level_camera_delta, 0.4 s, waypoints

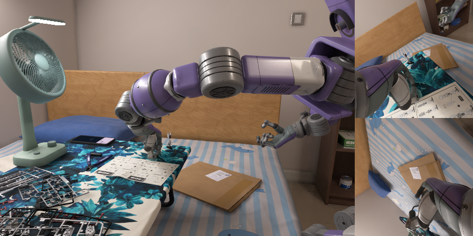R 327 317 1086, -96 -25 15, -22 95 21, 23, tips 17 21 107, 17 73 108, 6 43 74, -10 40 66. L -69 348 865, 10 99 -3, -28 0 -96, 0, tips 18 -36 105, 19 -55 107, 6 -44 71, -10 -40 63. Camera 563, 0 24 97, 100 -1 0

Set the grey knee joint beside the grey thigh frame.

R500500500t500500500i500500500m500500500r500500500 L500498500t501498499i500503499m500500495r500499495
